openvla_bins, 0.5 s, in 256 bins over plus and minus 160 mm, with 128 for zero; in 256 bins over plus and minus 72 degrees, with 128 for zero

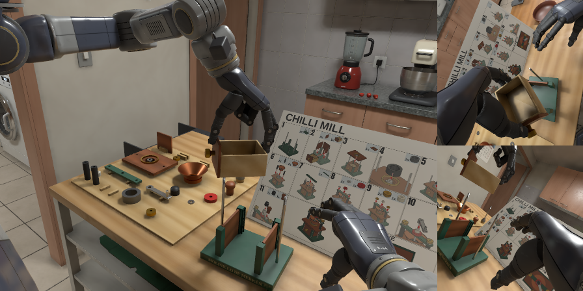R 172 166 527, -19 43 88, 3 -90 44, 96, tips 15 -12 123, 21 106 124, 4 106 125, -13 107 122, -28 104 102. L 39 -8 604, -20 90 38, -97 -13 -21, 90, tips 16 4 124, 24 -100 125, 6 -101 125, -10 -43 56, -22 -42 51. Base. Camera 1392, 3 -92 -40

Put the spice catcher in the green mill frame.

128 128 128 128 128 128 255 128 128 128 128 128 128 128 128 128 128 128 128 128 128 128 143 147 124 130 95 113 198 128 128 128 128 128 128 128 128 128 128 128 128 128 128 128 128 128 128
